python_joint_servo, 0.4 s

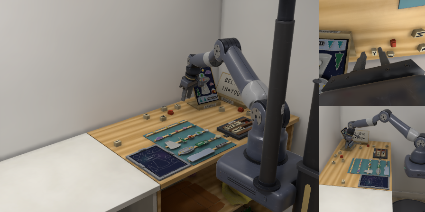R joints 19 69 39 7 58 -32, 728 -199 83, 27 2 -96, -18 98 -3, 37. Torso joints 516. Base. Camera -676 1090 844, 72 -57 -39, -62 -78 -1
arm.servo_j([0.325, 1.203, 0.681, 0.127, 1.005, -0.565])
arm.gripper.move(0.037)
torso.move(0.516)
base.move(0.000, 0.000, 0.000)

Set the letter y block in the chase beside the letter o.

arm.servo_j([0.298, 1.348, 0.469, 0.126, 1.032, -0.383])
